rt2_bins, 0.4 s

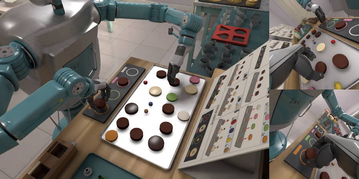R 356 -124 851, 1 0 -100, 0 100 0, 39, tips 15 18 124, 21 73 125, 4 72 125. L 559 147 850, 0 0 -100, 0 100 0, 58, tips 15 -10 125, 22 -83 125, 4 -83 125. Base. Camera 740 -489 1403, -37 61 -70, 88 47 -6

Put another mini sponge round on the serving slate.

0 128 128 124 128 128 128 158 128 128 128 128 128 128 128 127 128 128 128 123 128 128 128 100 128 128 128 128 128 128 128 128 128 128 128 128
